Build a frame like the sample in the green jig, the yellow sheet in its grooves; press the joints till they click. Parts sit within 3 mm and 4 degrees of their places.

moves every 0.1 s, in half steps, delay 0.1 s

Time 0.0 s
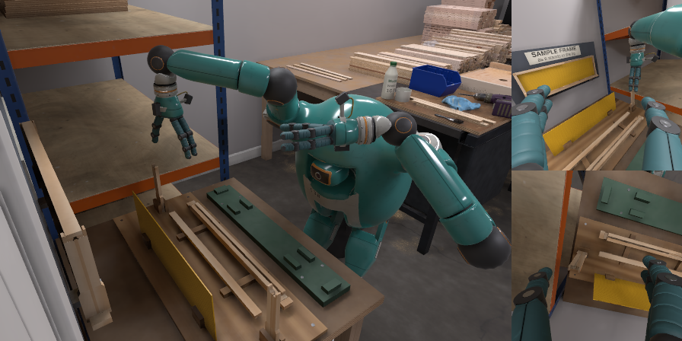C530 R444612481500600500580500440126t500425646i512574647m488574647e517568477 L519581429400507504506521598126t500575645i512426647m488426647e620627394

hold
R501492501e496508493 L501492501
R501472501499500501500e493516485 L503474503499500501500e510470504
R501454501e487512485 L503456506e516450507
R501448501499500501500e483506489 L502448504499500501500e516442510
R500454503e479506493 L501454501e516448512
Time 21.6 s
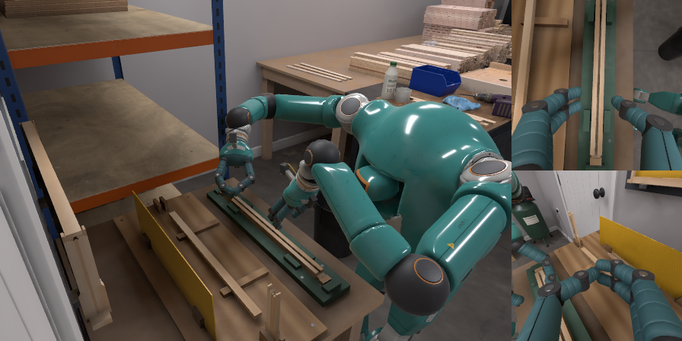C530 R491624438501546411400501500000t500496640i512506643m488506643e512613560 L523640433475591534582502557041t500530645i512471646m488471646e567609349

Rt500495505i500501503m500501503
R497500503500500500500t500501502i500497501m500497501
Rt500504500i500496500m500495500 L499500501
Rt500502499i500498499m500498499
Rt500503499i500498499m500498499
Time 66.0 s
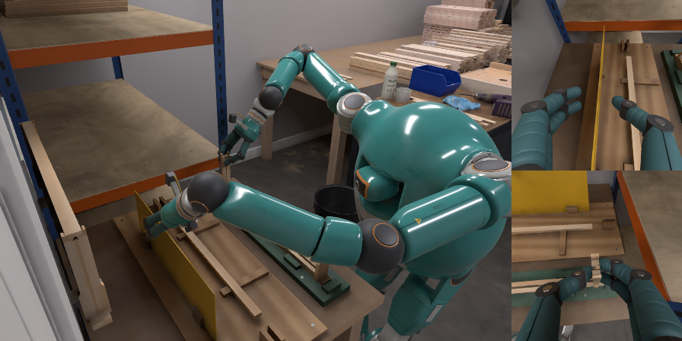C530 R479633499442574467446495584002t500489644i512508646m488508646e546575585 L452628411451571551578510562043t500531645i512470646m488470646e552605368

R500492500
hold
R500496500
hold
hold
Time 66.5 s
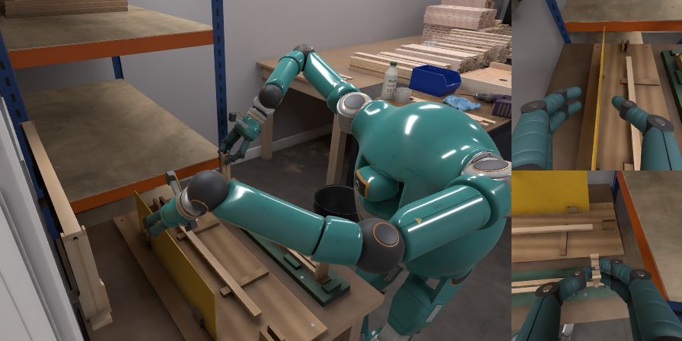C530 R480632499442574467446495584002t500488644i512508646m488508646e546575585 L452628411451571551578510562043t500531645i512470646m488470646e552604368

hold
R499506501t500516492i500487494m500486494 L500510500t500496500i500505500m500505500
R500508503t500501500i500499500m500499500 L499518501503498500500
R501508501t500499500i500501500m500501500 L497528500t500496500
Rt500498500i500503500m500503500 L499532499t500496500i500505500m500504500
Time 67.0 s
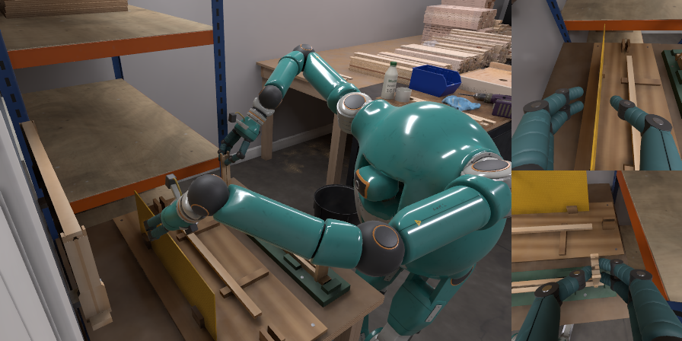C530 R480633499442574467446495584005t500487645i512509646m488509646e546575585 L452630411450570551577509563036t500527645i512474646m488474646e552606368

Rt500497499i500503499m500504499 L500534500t500496500i500505500m500504500
R501500499t500492500i500511500m500511500 L500532500t500496500m500504500
R506488503t500488500i500514500m500513500 L500526500t500496500i500505500m500504500
R513472507t500492501i500511501 L500520500t500496500i500505500m500504500
R523454514500498500500 L500512500t500496500m500504500
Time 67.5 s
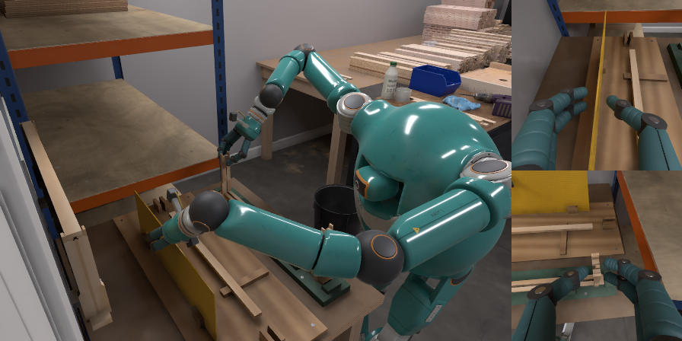C530 R480631500442574467446496584026t500477644i512520646m488520646e546575585 L451638411450570551577509563025t500522645i512480646m488479646e553610367

R529440519500492500500t500499501e556486517 Lt500496500i500505500m500504500
R532432528499478499500i500501500e577488521 Lt500496500i500505500m500504500
R529430533497466494500e581494522 Lt500496500m500504500
R523438533496462496500 Lt500496500i500505500m500504500
R518448528496464496500 Lt500496500i500505500m500504500
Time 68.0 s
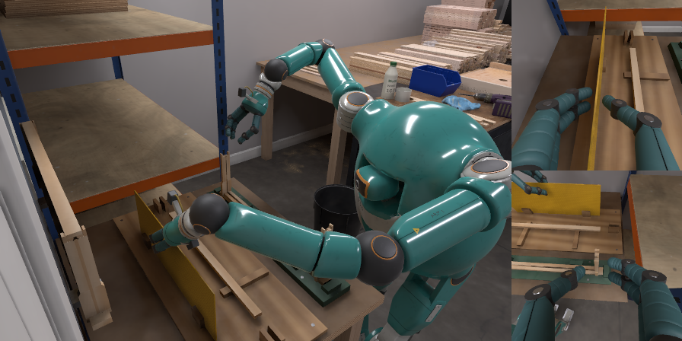C530 R488614507450575456432498573032t500475645i512524647m488524646e563571590 L452639411450570551577509563013t500516645i512486646m488484646e553611367

R512464520497472497500 Lt500496500i500505500m500504500
R509478511499482499500 Lt500496500i500505500m500504500
R504490504499490499500 Lt500496500i500505500m500504500
Lt500496500i500505500m500504500
Lt500496500m500505500
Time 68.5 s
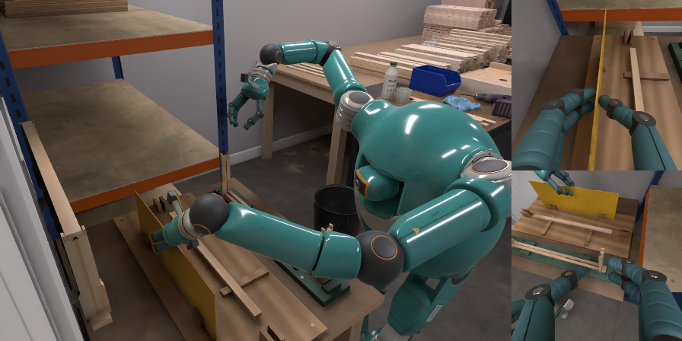C530 R491607510461574446419500559032t500475645i512524647m488524646e570573592 L451639411450570551577509563002t500511645i512493647m488490646e553611368

Lt500501500i500500499m500505500
Lt500499500i500502499m500502500
L500496500t500492497i500508497m500504498
L500492500t500483492i500513494m500509495
L500480500t500478488i500517492m500514492
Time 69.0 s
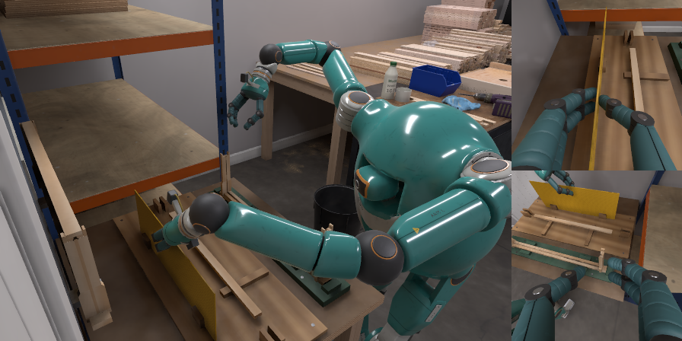C530 R491607510461574446419500559032t500475645i512524647m488524646e570573592 L451639411450570551577509563000t500509646i512494647m488494646e553611367

L501466501t500480489
L506450503t500480489i500517492
L511438508501500499500
L523426516
L536418526
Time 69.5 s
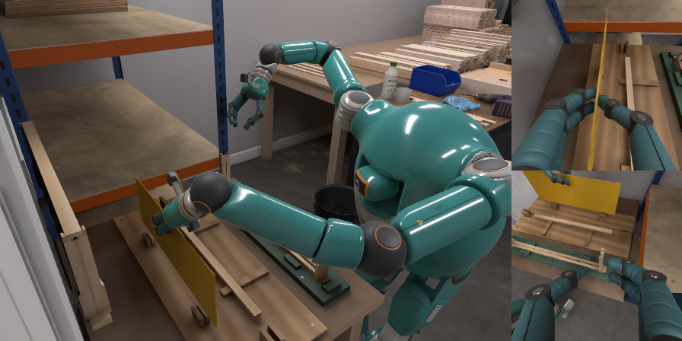C530 R491607510461574446419500559032t500475645i512524647m488524646e570573592 L453626412451570551577509563000t500508645i512495647m488494646e552605367

L549416533
L557416541501500499500
L565420545
L569422549500500497500
L575432552
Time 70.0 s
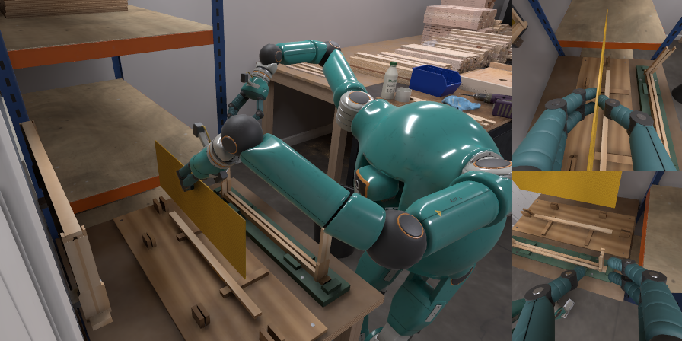C530 R491607510461574446419500559032t500475645i512524647m488524646e570573592 L468604423451570551577508563000t500508645i512495647m488494646e556595361

L579442556
L585456559501502499500
L588470562
L588484562
L585494559
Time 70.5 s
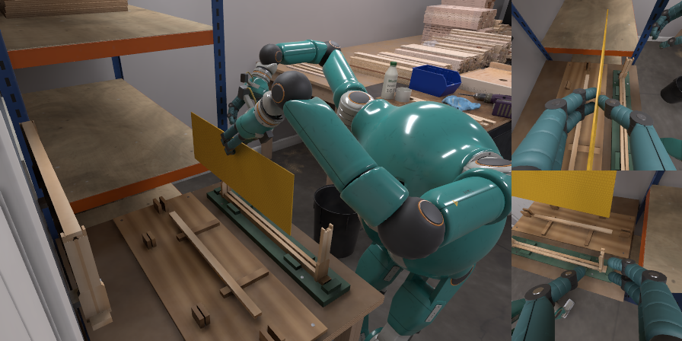C530 R491607510461574446419500559032t500475645i512524647m488524646e570573592 L491591439451570552577507563000t500508645i512495647m488494646e559587358

L575500552
L563504544
L546506533
L530504523
L517502514
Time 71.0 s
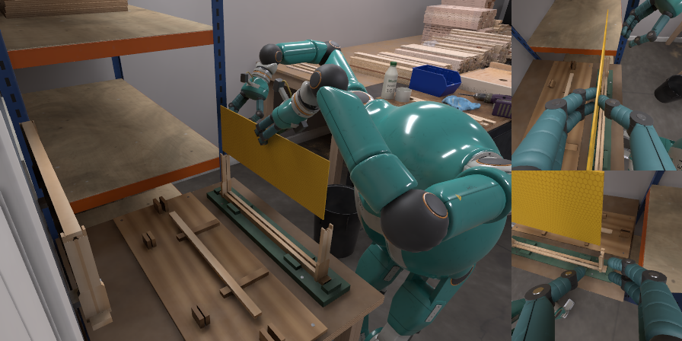C530 R491607510461574446419500559032t500475645i512524647m488524646e570573592 L508591451451570552577507563000t500508645i512495647m488494646e560584358

L510500507
hold
hold
hold
hold
hold
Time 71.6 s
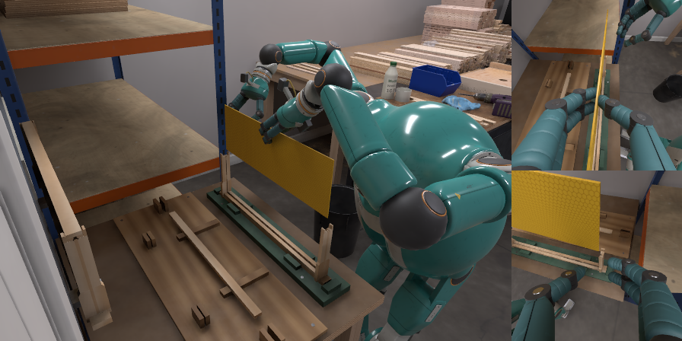C530 R491607510461574446419500559032t500475645i512524647m488524646e570573592 L510591452452570552578507563000t500508645i512495647m488494646e559583359

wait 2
L500502500
L500506500501498499500
L500514500503498500500
L500520500503498500500
L499520499503498500500
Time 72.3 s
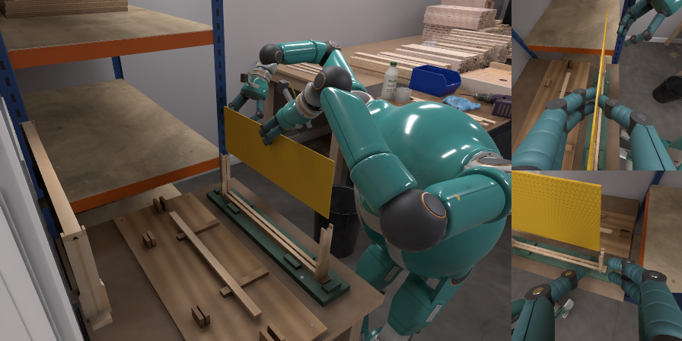C530 R491607510461574446419500559032t500475645i512524647m488524646e570573592 L510593453452570552577506563000t500508645i512495647m488494646e560584358

L500518500504498501500
L500514500
L500510500
L500504500
hold
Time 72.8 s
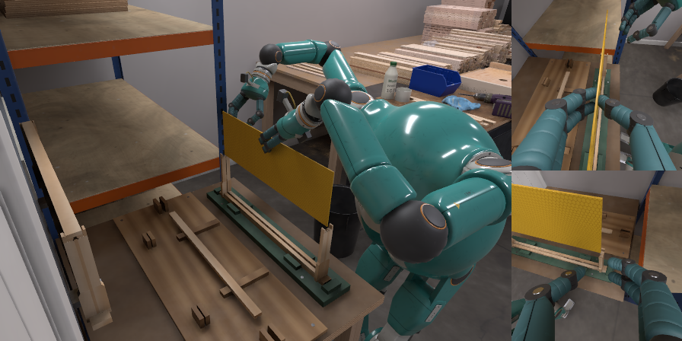C530 R491607510461574446419500559032t500475645i512524647m488524646e570573592 L510598452451569553576505565000t500508645i512495647m488494646e560588357

hold
hold
hold
L500502500
L500506500
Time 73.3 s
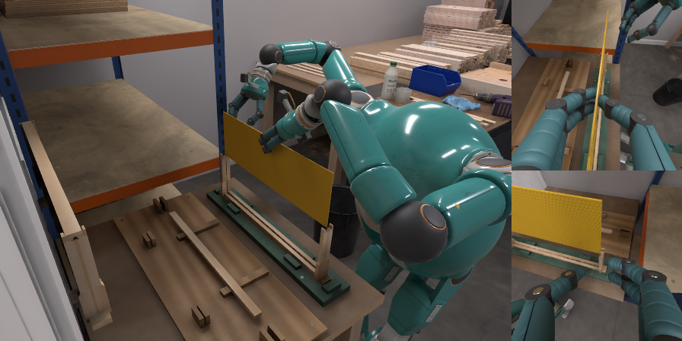C530 R491607510461574446419500559032t500475645i512524647m488524646e570573592 L510598452451569553576505565000t500508645i512495647m488494646e560588357

L500510500
L500514500
L500518500
L500520500
L500516500
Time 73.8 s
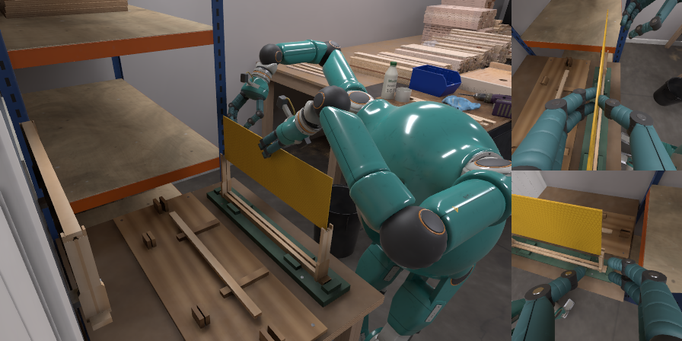C530 R491607510461574446419500559032t500475645i512524647m488524646e570573592 L510602453451569553576505565000t500508645i512495647m488494646e560590356

L501510501
hold
hold
hold
L499512499
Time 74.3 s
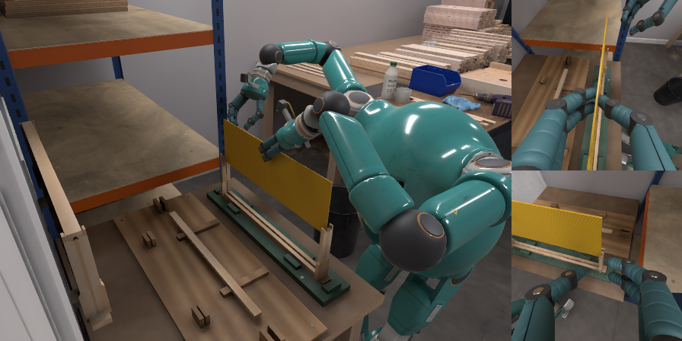C530 R491607510461574446419500559032t500475645i512524647m488524646e570573592 L510604453451569553576505565000t500508645i512495647m488494646e560591356

L499530499i500517491m500513494
L501550499
L503562500
L500570500
L500572500
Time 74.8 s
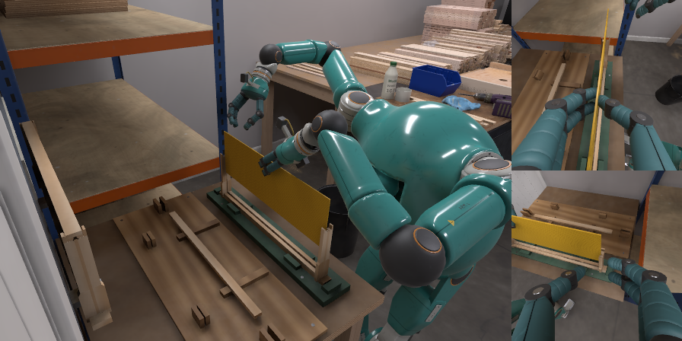C530 R491607510461574446419500559032t500475645i512524647m488524646e570573592 L510616453451569553576505565000t500508645i512495646m488494646e561598355

L500568500
L500560500
L500544500
L500530500
L500520500
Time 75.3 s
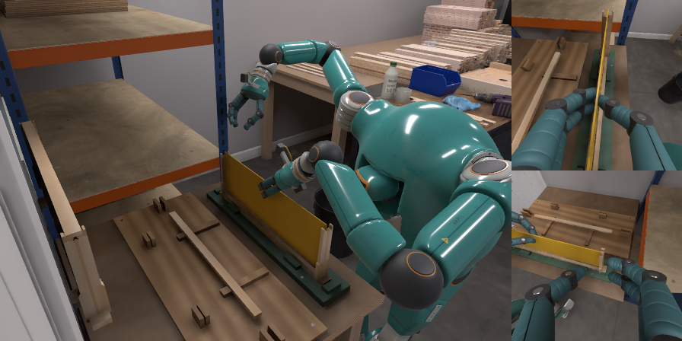C530 R491607510461574446419500559032t500475645i512524647m488524646e570573592 L510632453451569553576505565000t500508645i512495646m488494646e562609353

L500516500
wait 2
Lt500485492i500513494m500510496
L500500500t500495498i500505498m500503499
L500498500t500501500i500499500m500499500
L500496500t500502500i500498500m500498500
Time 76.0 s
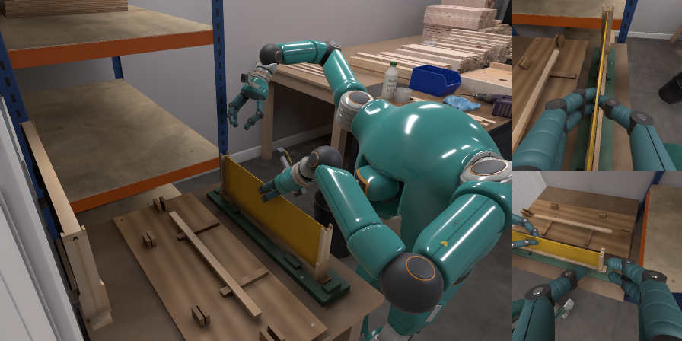C530 R491607510461574446419500559032t500475645i512524647m488524646e570573592 L510634453451569553576505565000t500508645i512495647m488494646e563611353

L500486500t500503500i500497500m500497500
L500472500t500504500i500496500m500496500
L500450500t500512500i500486500m500488500
L493434496499500499500t500520500i500479500m500480500
L468436478493500493500i500480500m500481500
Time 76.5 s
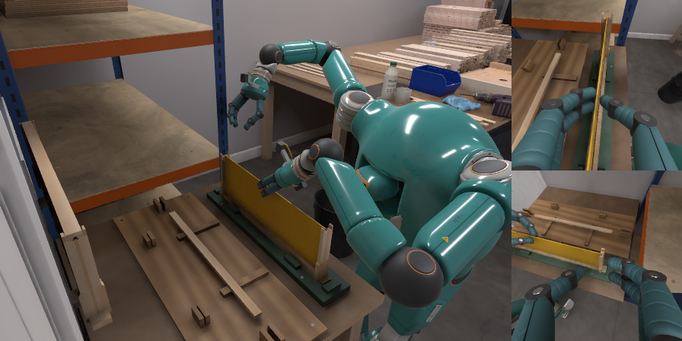C530 R491607510461574446419500559032t500475645i512524647m488524646e570573592 L510627453451569553576505565008t500514645i512489647m488488646e562607354

L441448460486502489500
L421470447481504485500
L411494443478504482500
L410522441478504482500
L415544444478504485500
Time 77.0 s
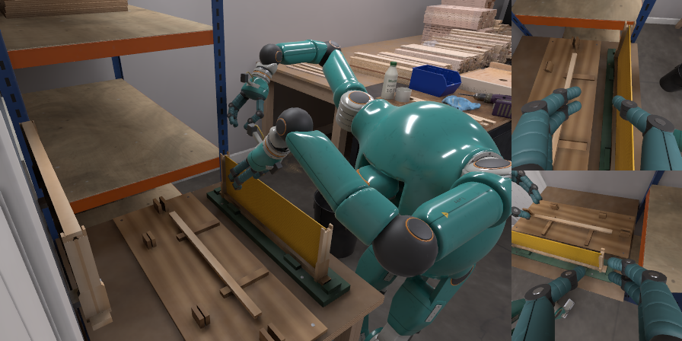C530 R491607510461574446419500559032t500475645i512524647m488524646e570573592 L494617441460581544578504562045t500532645i512469647m488470646e558594359

L430568452481502488500
L443586462487502490500
L456598471490500493500
L466600478491500495500
L474588484493500496500
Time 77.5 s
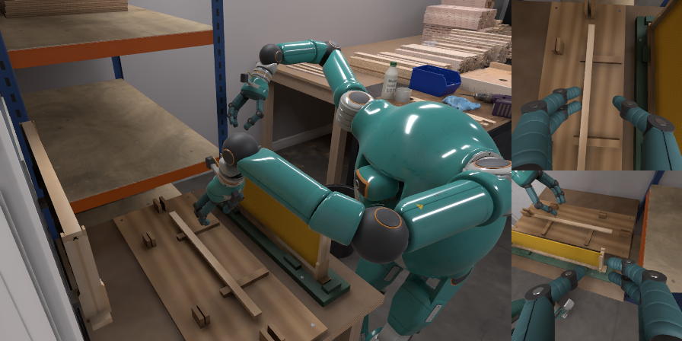C530 R491607510461574446419500559032t500475645i512524647m488524646e570573592 L476637429472590533580503559045t500532645i512469647m488469646e552599368

L480572486494500497500
L486550489496500499500
L490534493
L494516497497500500500
hold
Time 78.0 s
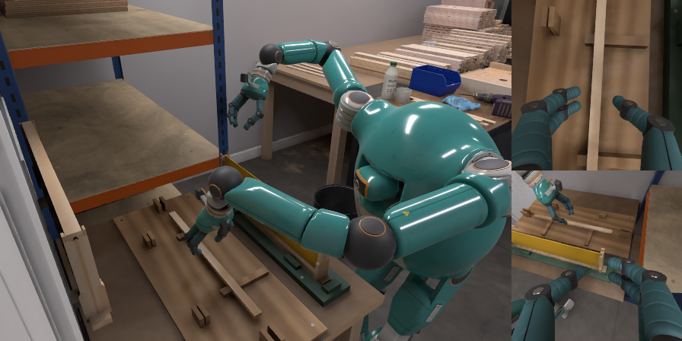C530 R491607510461574446419500559032t500475645i512524647m488524646e570573592 L471654426475593529581504559045t500532645i512469647m488469646e550607372

L501498501500500500500
hold
L500500500
hold
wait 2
L500510500t500495500i500506499m500504500
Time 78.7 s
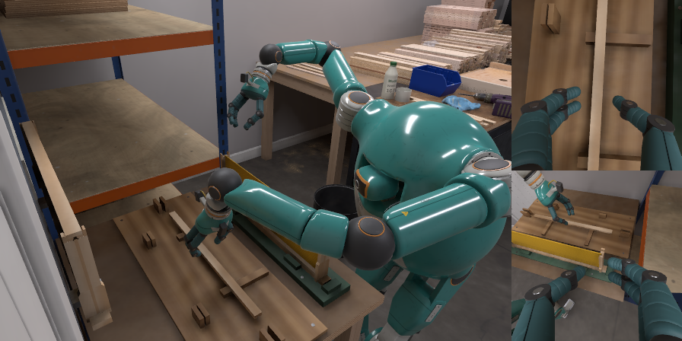C530 R491607510461574446419500559032t500475645i512524647m488524646e570573592 L471655425475593528581504559045t500532645i512469647m488469646e550607372

L500520497
L500530497i500505500m500504500
L500532497t500495500i500504500m500504500
L500528500t500495500i500504500m500504500
L500522500i500505500m500504500
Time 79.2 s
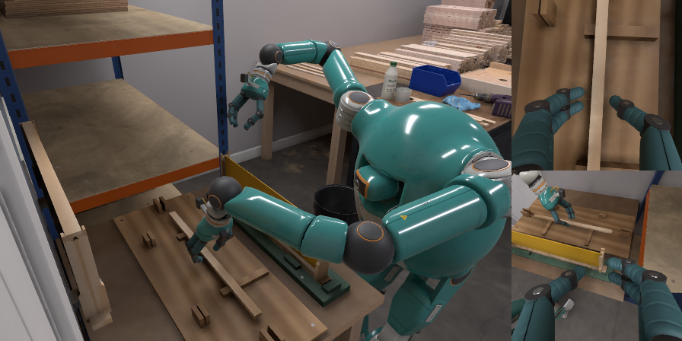C530 R491607510461574446419500559032t500475645i512524647m488524646e570573592 L471661425475593528581504559035t500527645i512475646m488474646e550610372

L500514500t500495500i500505500m500504500
Lt500496500i500504500m500504500
Lt500496500i500505500m500504500
Lt500496500i500505500m500504500
Lt500496500m500504500
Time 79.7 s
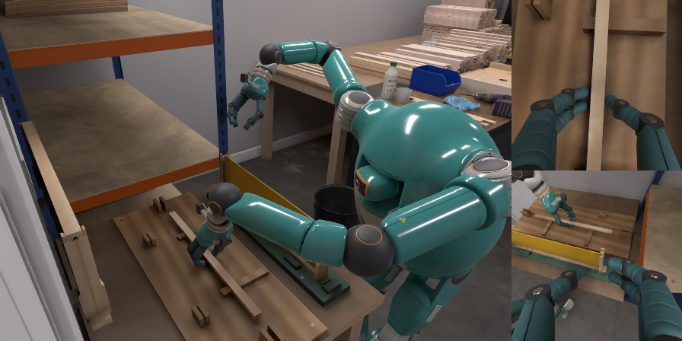C530 R491607510461574446419500559032t500475645i512524647m488524646e570573592 L471664425475593528581504559022t500520645i512481646m488479646e550611372

Lt500496500i500505500m500504500
Lt500501500i500500501m500504500
Lt500501500i500500499m500504501
Lt500499499i500502499m500499500
Lt500489496i500508497m500504498
L500498500t500482493i500513496m500510496
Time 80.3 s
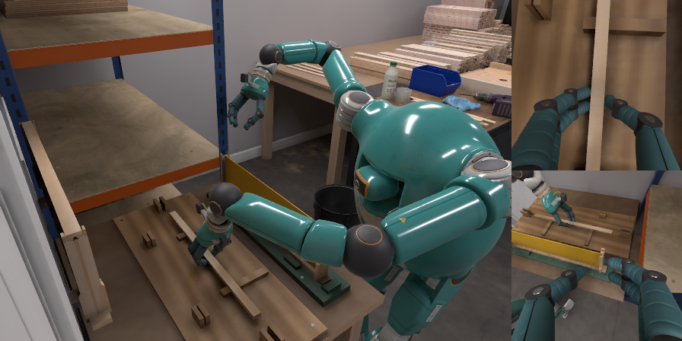C530 R491607510461574446419500559032t500475645i512524647m488524646e570573592 L471664425475593528581504559017t500519646i512484646m488484647e550611372

L500486500t500478490i500517493m500515493
L503468500t500480491m500516494
L509448505i500517493
L517430511m500515494
L530410521
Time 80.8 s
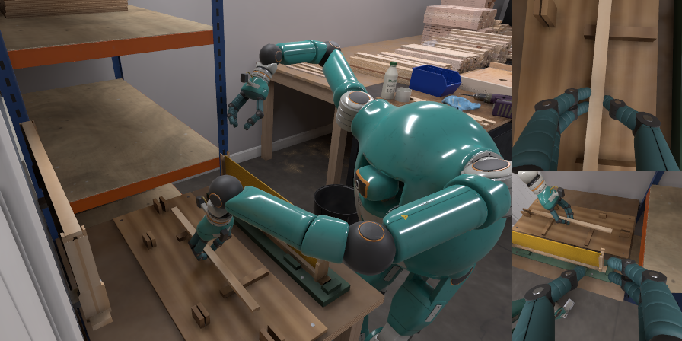C530 R491607510461574446419500559032t500475645i512524647m488524646e570573592 L472657425475593528581504559013t500515645i512485646m488484646e550608372

L542400529
L546400533
L549402536
L557410541
L569420549
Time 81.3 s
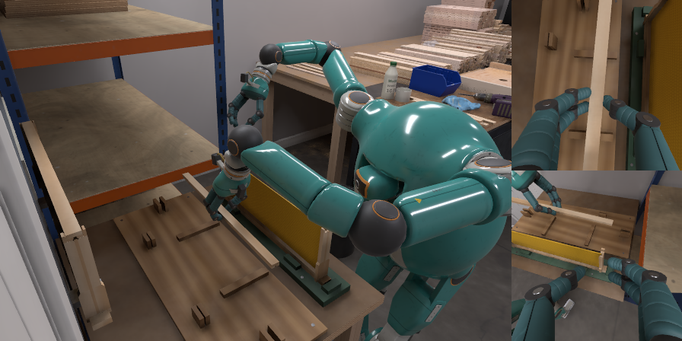C530 R491607510461574446419500559032t500475645i512524647m488524646e570573592 L482631433475593528581504559013t500515645i512485646m488484646e551594369

L579442556
L585464559
L576492554
L565510545
L542520532
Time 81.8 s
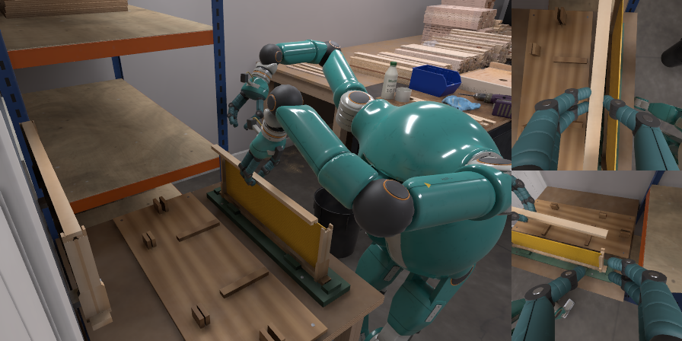C530 R491607510461574446419500559032t500475645i512524647m488524646e570573592 L503618448475593528581504559013t500515645i512485646m488484646e552586369

L522522518
L510514507
hold
L500500500
hold
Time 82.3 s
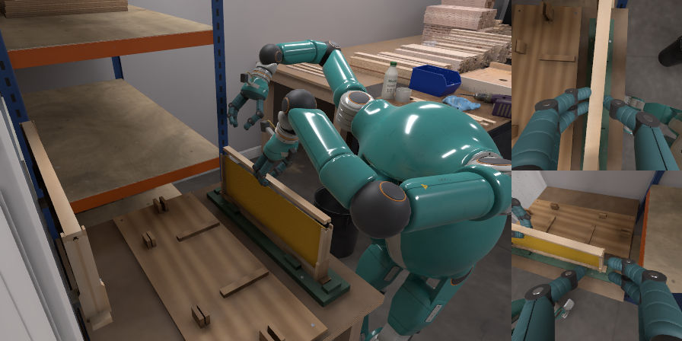C530 R491607510461574446419500559032t500475645i512524647m488524646e570573592 L510621453475593528581504559013t500515645i512485646m488484646e552587370

hold
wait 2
L500506500503498500500
L499512501504494498500
L499514501
L499514501501498501500
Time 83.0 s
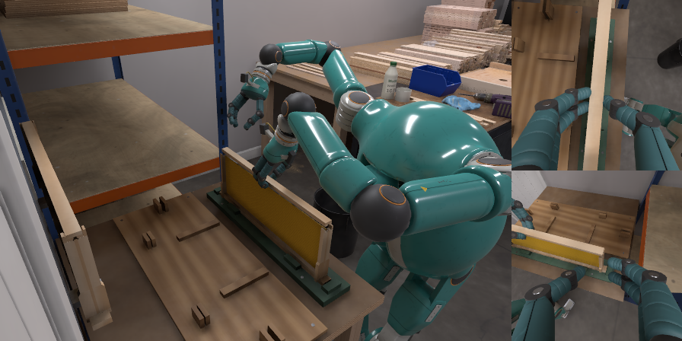C530 R491607510461574446419500559032t500475645i512524647m488524646e570573592 L510623453475592529579502561013t500515645i512485646m488484646e552588370

L500516500501498501500
L500516500
L500514500
L500510500
L500506500
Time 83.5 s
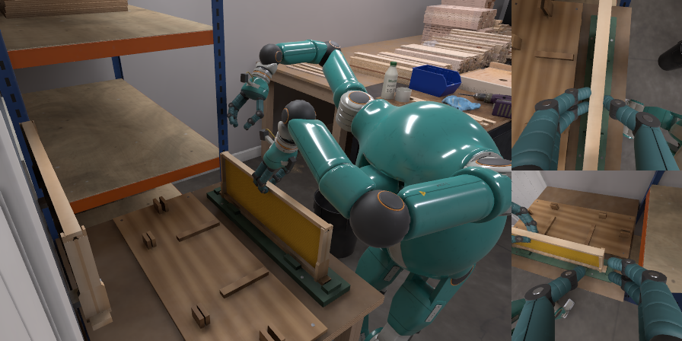C530 R491607510461574446419500559032t500475645i512524647m488524646e570573592 L510627453474592530579502562013t500515645i512485646m488484646e552591369

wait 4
L500502500t500490496i500509497m500508497
Lt500501500i500501500m500501500
L500502500t500502500i500499500m500499500
L500498500t500502500i500497500m500497500
L500486500t500503500i500496500m500496500
L501470499t500506500i500493500m500493500
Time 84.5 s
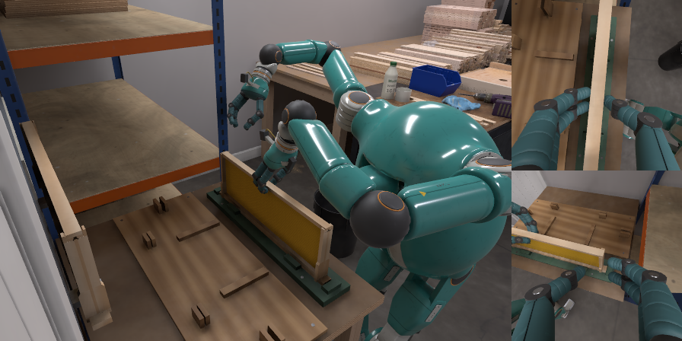C530 R491607510461574446419500559032t500475645i512524647m488524646e570573592 L510627453474592530579502562017t500518645i512484646m488483646e552591369

L514458483501504501500t500506500m500495500
L532454464506506503500t500505500
L554466438511510505500
R500500497 L572486419516514507500i500499500
R495506485500502500500 L580494408516516507500
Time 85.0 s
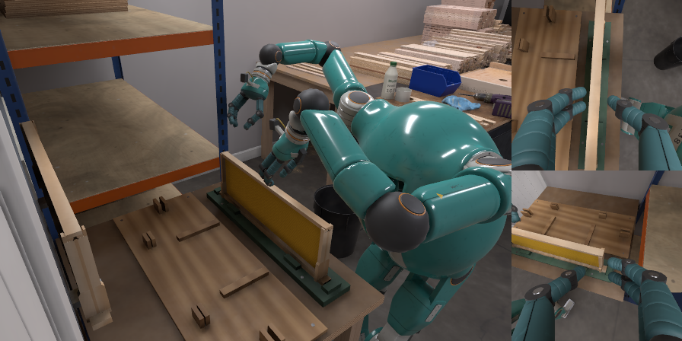C530 R491607510461574445419500559032t500475645i512524647m488524646e570573592 L516617446473590535581502558030t500524645i512477646m488477646e558588360

R489512468499506501500 L581496406516516507500
R482522447497510503500 L580496411516514507500
R474530431497512503500 L576498418514514505500
R476538433497512503500 L559508432513512504500
R480542445496510504500 L541518451509510503500
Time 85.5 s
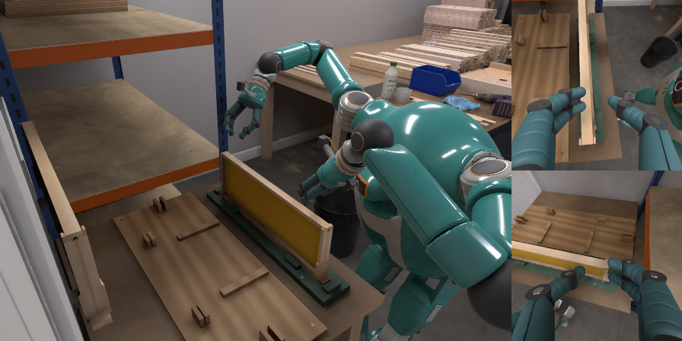C530 R487611499456573447423500564032t500475645i512524647m488524646e559572589 L538615422473582551588500547031t500525645i512476647m488477646e589597333

R488538469 L524524475504506501500e558512480
R497530492 L510524493e527506492
R500522500 L500522500e508508497
R500516500 L497518500
R500514500 L499514501
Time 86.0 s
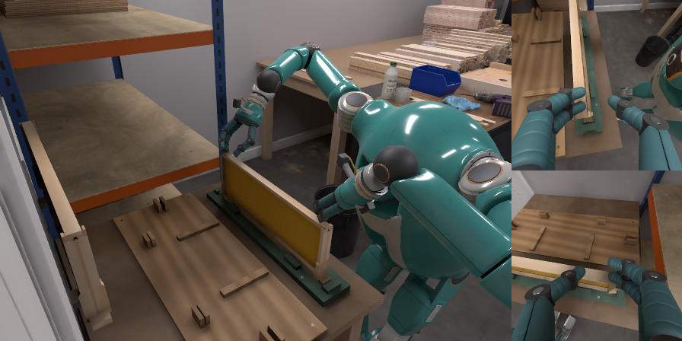C530 R484620492453571448426500567032t500475645i512524647m488524646e550573587 L544621415474579556590500543031t500525645i512476647m488477646e603601328

R500514500m500500501 L500514500m500498501
R500516500 L500516500m500498502
R500516500 L500518500m500497502
Lm500496503
Rm500501502
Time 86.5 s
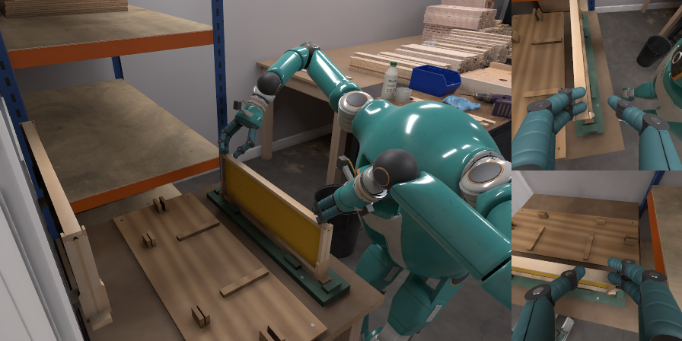C530 R484621492451570448426499567031t500475645i512524647m488523645e550573587 L544622415472578556590502543030t500525645i512476647m488478645e604601328

Lm500495504
hold
Rt500495500i500505500m500507502 L501514501t500505500i500495500m500489504
R499504499t500487500i500513500m500517502 L501506501t500513500i500486500m500477503
R501490501t500482500i500519500m500527501 L501492499t500519500i500481500m500468502
R506468511t500485500m500530501 L498470487503498497500m500465501
